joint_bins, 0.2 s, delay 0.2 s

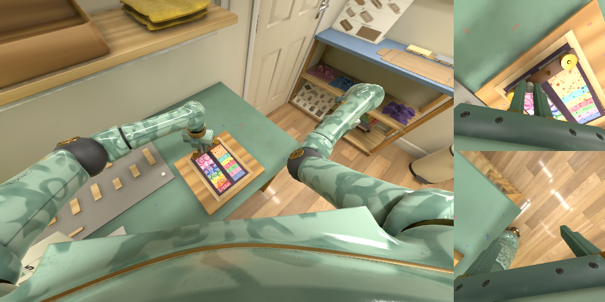R joints 44 -5 53 86 94 135 75, 438 -457 118, 0 0 -100, 0 -100 0, 110. L joints 62 16 -81 78 91 -100 75, 464 63 76, 0 0 -100, -30 -95 0, 15. Torso joints 415. Base. Camera 109 -7 636, 51 -6 -86, -11 -99 0

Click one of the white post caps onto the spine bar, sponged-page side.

128 128 128 127 128 127 129 255 127 126 128 123 126 130 125 1 128 128 128 128
